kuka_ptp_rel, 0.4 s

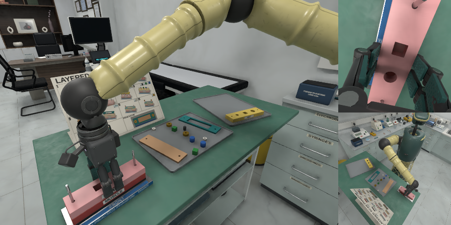R joints 115 2 59 87 -61 -65 -4, 726 193 70, 0 -2 -100, 97 -26 0, 56. Torso joints 626. Camera 404 385 431, 48 -75 -44, -85 -53 -2

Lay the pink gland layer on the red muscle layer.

PTP_REL {A1 -0.09, A2 -0.01, A3 -0.06, A4 -0.06, A5 -0.03, A6 0.07, A7 -0.05}
GRIP(67.9)
